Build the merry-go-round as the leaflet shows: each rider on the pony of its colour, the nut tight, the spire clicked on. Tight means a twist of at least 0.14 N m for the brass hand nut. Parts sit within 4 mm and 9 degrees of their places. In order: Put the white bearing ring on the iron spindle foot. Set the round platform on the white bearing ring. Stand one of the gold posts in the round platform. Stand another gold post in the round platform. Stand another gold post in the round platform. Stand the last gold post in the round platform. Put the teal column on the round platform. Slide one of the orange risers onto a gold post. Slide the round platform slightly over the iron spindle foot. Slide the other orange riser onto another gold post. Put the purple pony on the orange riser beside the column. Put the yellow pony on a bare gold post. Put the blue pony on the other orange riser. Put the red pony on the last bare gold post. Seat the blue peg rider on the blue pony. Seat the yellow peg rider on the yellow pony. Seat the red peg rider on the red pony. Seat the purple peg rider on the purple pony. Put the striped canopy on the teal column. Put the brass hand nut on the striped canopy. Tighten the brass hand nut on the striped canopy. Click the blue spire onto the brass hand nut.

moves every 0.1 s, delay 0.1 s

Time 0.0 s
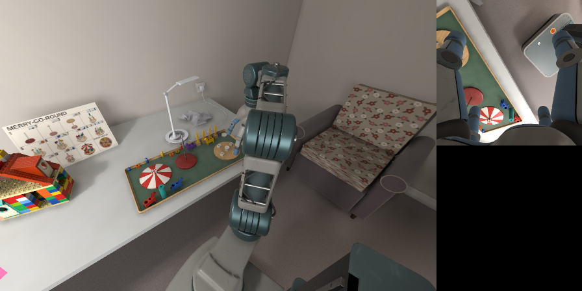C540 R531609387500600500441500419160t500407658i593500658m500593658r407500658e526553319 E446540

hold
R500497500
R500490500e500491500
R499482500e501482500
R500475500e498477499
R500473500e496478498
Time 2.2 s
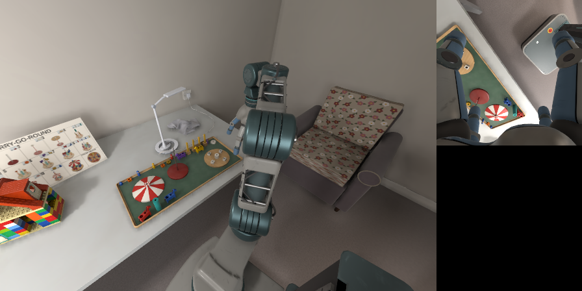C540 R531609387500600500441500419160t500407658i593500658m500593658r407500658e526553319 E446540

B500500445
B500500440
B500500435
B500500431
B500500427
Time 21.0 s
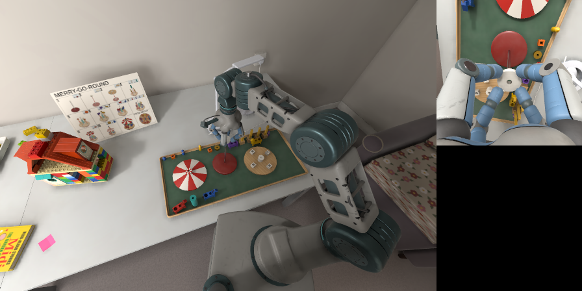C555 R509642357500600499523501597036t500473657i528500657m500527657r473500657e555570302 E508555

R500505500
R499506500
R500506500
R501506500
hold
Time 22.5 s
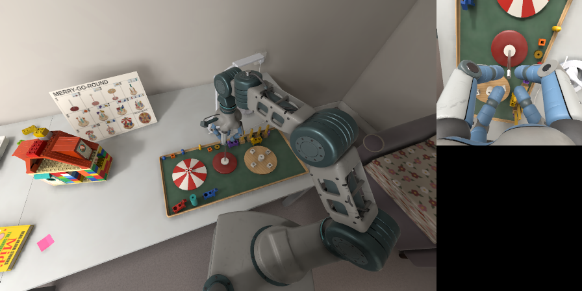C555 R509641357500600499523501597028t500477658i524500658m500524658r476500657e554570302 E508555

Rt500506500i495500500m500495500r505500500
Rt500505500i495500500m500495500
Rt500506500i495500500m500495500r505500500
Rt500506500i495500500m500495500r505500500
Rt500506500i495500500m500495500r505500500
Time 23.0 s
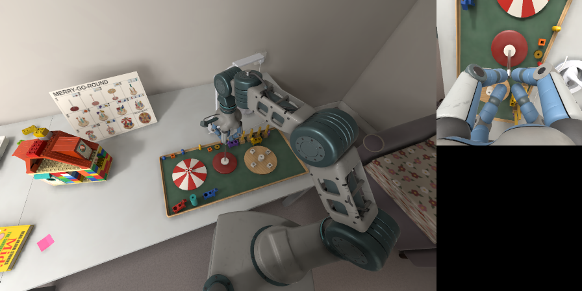C555 R509640357500600499523501597012t500485658i517500658m500517657r482500657e554570302 E508555

Rt500506500i495500500m500495500r505500500
Rt500506500i495500500m500495500r505500500
Rt500487500i509500500m500510500r491500500
Rt500475499i522500499m500523499r478500499
Rt500478499i523500499m500524499r477500499
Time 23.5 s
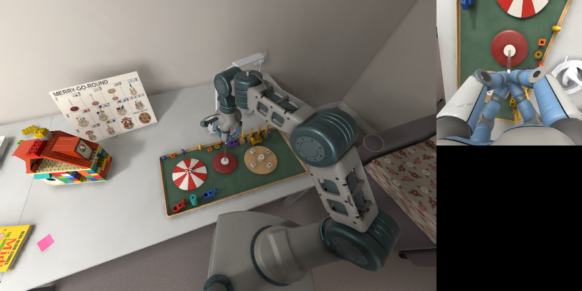C555 R509640357500600499523501597011t500485659i516500658m500516658r483500658e554570302 E508555

Rt500483499m500517500
hold
hold
hold
hold
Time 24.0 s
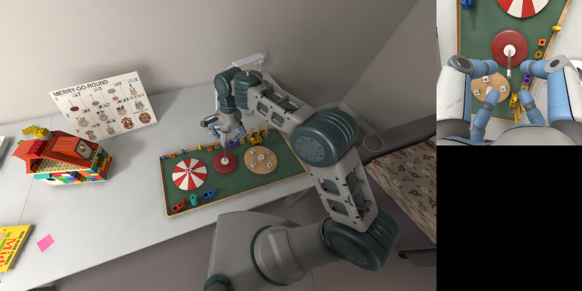C555 R509640357500600499523501597054t500463657i537500657m500536658r463500657e554570302 E508555

R501495500
R504484500502500501500
R512486501505499504500
R525503502509497508500
R533520503512496511500e531482466
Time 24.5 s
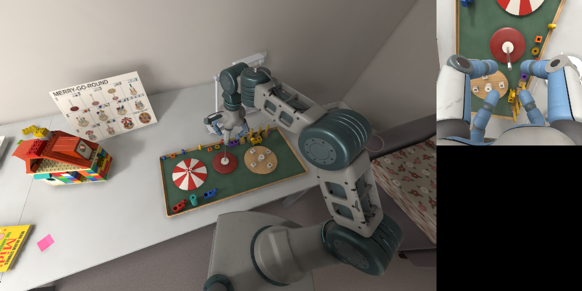C555 R513636358496600505522496597055t500463657i537500657m500537658r463500657e557567299 E508555

R535526503514496512500e531478468
R535529503514496512500e529481473
R536529502514497511500e525487479
R537529502515497511500
R536530503515497511500
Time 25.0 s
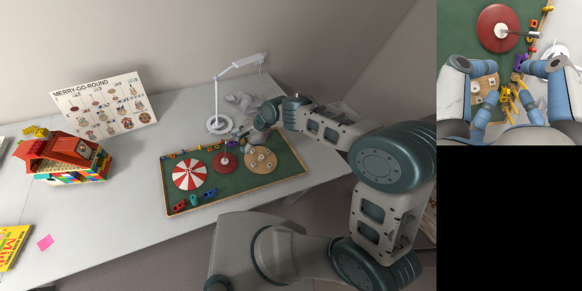C555 R533653361473591531518473595055t500463657i537500657m500537658r463500657e574558282 E508555

R535530503515497511500
R536530504515497511500
R535531503515497511500
R534533503514497510500
R528533503512498508500e527534516
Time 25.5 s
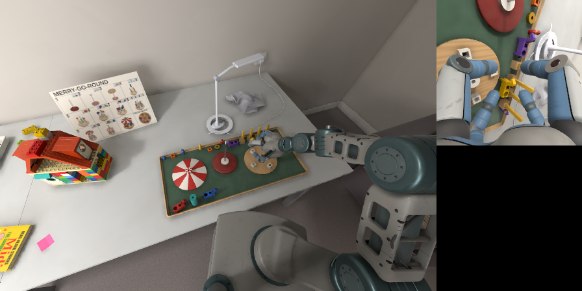C555 R549667363456575550520454587055t500463657i537500657m500537658r463500657e583564283 E508555

R517530502507499505500
R507522500503500503500
R502512500
hold
hold
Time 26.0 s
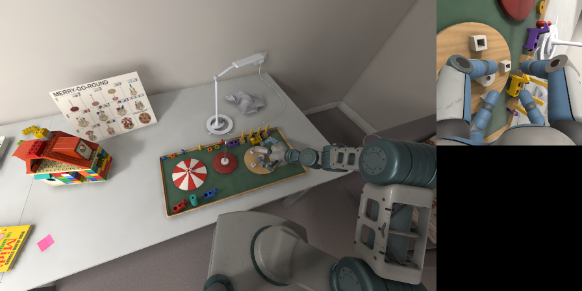C555 R555678364451567556522448582055t500463657i537500657m500537658r463500657e592576290 E508555

hold
R501506501501499500500
R501512501
R500514501
R499512500
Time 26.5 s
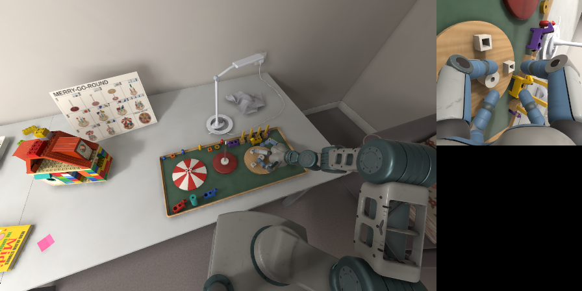C555 R556682364450567556521447582055t500463657i537500657m500537658r463500657e593578292 E508555

hold
R500502500
hold
hold
Rt500505500i495500500m500495500r505500500
Rr510500500
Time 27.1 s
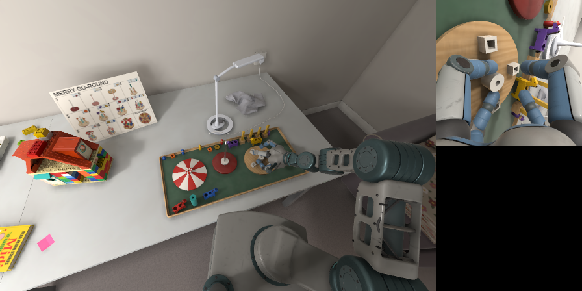C555 R555684364450567556521447582054t500463657i536500657m500536658r463500657e593581293 E508555

Rt500505500i495500500m500494500r506500500
Rt500499500i495500500m500494500r505500500
Ri495500500r499500500
Rt500503499i498500499m500498499r503500499
Rt500507498i495500498m500495497r508500497
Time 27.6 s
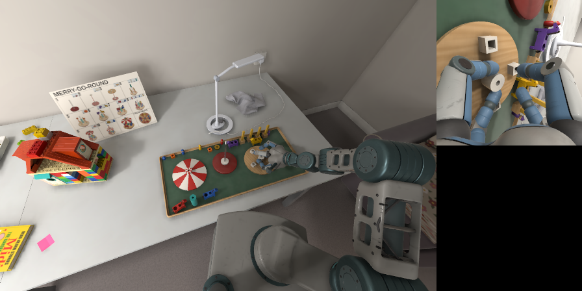C555 R556684364451567556521447582045t500465658i529500657m500529658r468500658e593581293 E508555

Rt500510497i492500496m500491495r513500495
R500497500t500509497i491500496m500490496r514500495
R500486500
R500472500
R500456501m500499500
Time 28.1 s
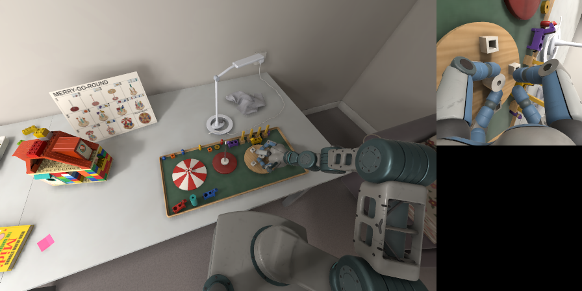C555 R556678364451566556521447582031t500468657i520500653m500518653r471500657e592576291 E508555

R500445500500499500500e495468471
R500440500e494469467
R497439500500500500500e492471467
R488442500500503500500e487472467
R479447498499505499500e482476467
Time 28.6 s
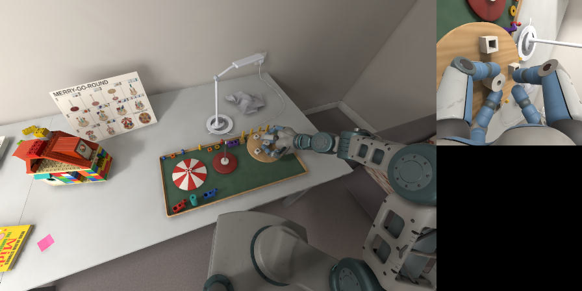C555 R554647364451567557522447582031t500468657i520500653m500518653r471500657e588559273 E508555

R467455497499508499500
R458464496499510500500
R452474496499511500500e485485483
R450479496500512499500e490488492
R450480496501513499500e493492501
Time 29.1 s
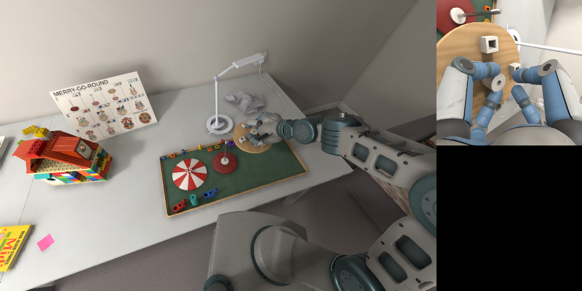C555 R532629362463568563537448577031t500468657i520500653m500518653r471500657e579550262 E508555

R450482495501513500500e492496512
R452493495501512500500e486499524
R457506496501511500500e479501533
R472517497501507500500e479502529
R488522499501503500500e484503519
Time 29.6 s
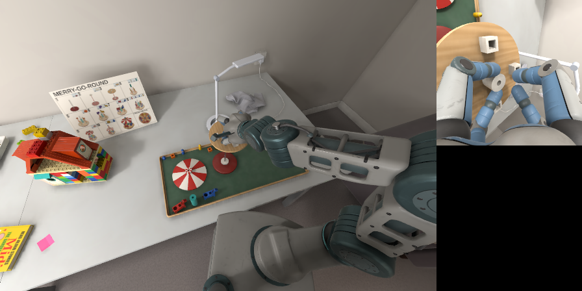C555 R510627360475567570551448568031t500468657i520500653m500518653r471500657e573549271 E508555

R498515499e492502510
hold
hold
R500500500
hold
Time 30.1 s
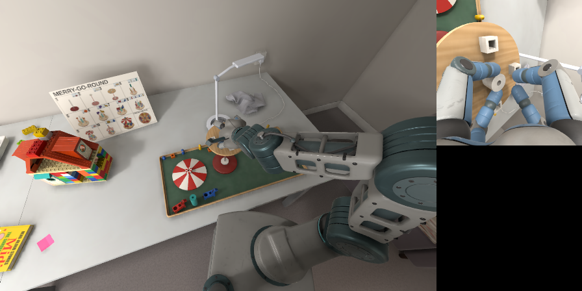C555 R509632360477567571552447567031t500468657i520500653m500518653r471500657e569550276 E508555

R501502499500500501500
R501504498499500502500
R501505498e501499504
R501505499e500499506
R500505500e499499505
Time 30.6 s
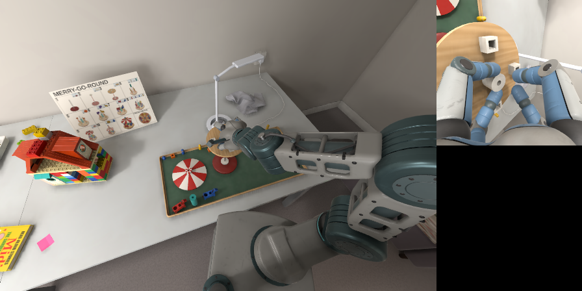C555 R509634359475567570553448567031t500468657i520500653m500518653r471500657e569550277 E508555

R500505499e498500505
R500505500e497500505
R500505500e497500505
R500505500e497500505
R500505500e497500505
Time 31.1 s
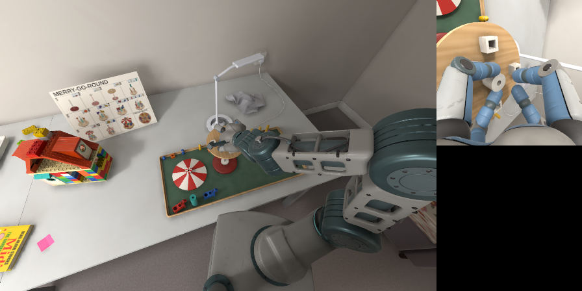C555 R509637359475567570553449567031t500468657i520500653m500518653r471500657e568550280 E508555

R500505500e497500504
R500505499e497500504
hold
hold
hold
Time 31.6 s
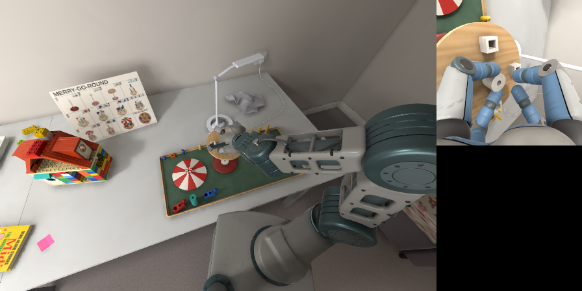C555 R509639359476567570553448567031t500468657i520500653m500518653r471500657e567550281 E508555

Ri505500502m500505502r511500496
hold
Ri505500502
Ri505500502m500504501
Ri505500502m500504501
Ri505500502m500504501
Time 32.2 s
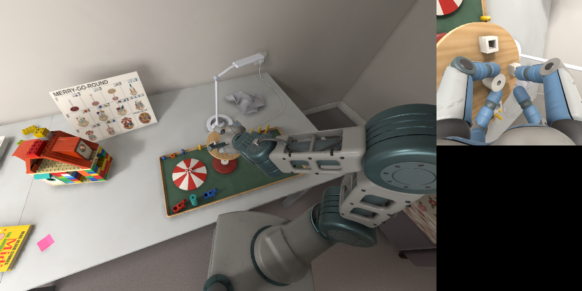C555 R509639359476567570553448567037t500468657i526500656m500524655r471500657e567550281 E508555

Ri504500501m500504501
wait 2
R500510500
R500521500500500501500
R501528500
R500529500
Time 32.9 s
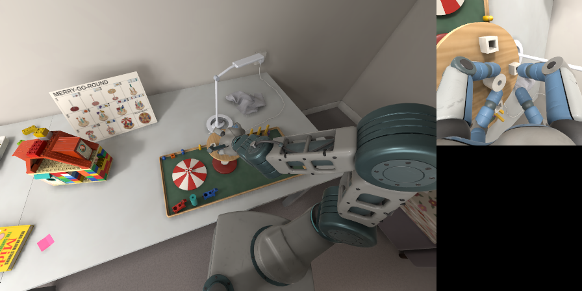C555 R509644359475567570553449567040t500468657i530500657m500528656r471500657e564551283 E508555

R500530500
R500530500
R500529500
R500529499
R500529499500501500500
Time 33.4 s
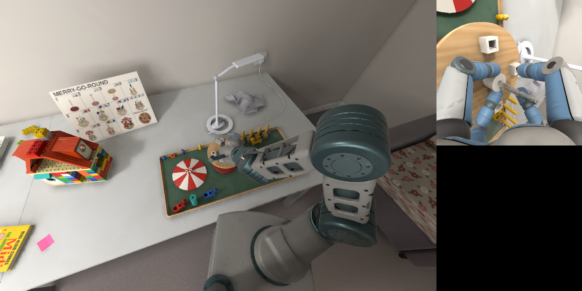C555 R509660359475567570553449567040t500468657i530500657m500528656r471500657e552557289 E508555

R500529500
R500527500
R500523500
R500517499
R500511499
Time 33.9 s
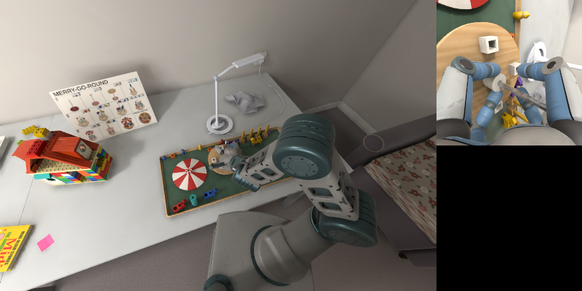C555 R509676359476567571554449567040t500468657i530500657m500528656r471500657e539568294 E508555

R500505500
R500501500
hold
hold
R500500500t500504499i502500500m500502500r506500498
Rt500499500i501500500m500501500r501500500
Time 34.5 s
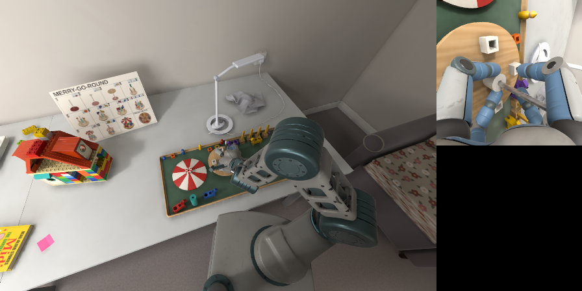C555 R509679359476567571554449567040t500468657i530500657m500528656r471500657e538569295 E508555

Rt500498500i502500500m500502500r498500500
Rt500497500i502500500m500502500r497500500
hold
hold
R500493500t500501500m500501500
R500479500
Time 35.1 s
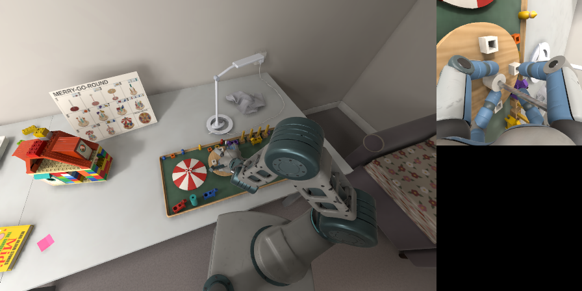C555 R509678359476567570554449567047t500465657i533500657m500531656r467500657e538569295 E508555

R501463500t500501500i501500500m500502500r498500500
R501450500t500499500m500503501
R500442500i502500501m500503501r498500500
R500438501m500503501
R500437501r499500500
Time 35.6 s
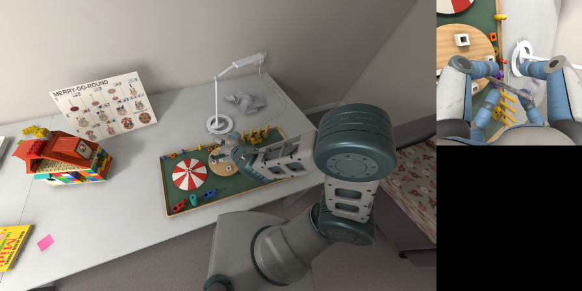C555 R509650359475567570554449567050t500465657i535500657m500534657r465500657e559552286 E508555

R501437502499500500500
R505447507495500499500
R512463517489501496500
R518485524485500494500
R521507527483499494500
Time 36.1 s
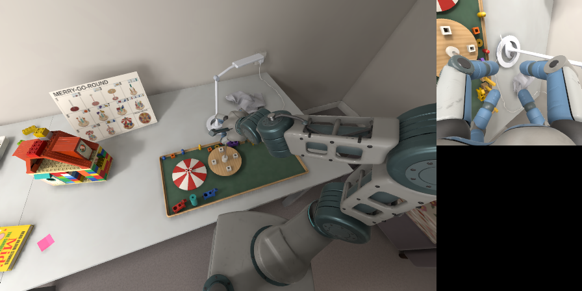C555 R513628364478575563552455572051t500465657i535500658m500535657r465500657e574548280 E508555

R522522528483500494500
R522528528483500494500
R521529527483500494500
R522529527483500494500
R521530527483500494500
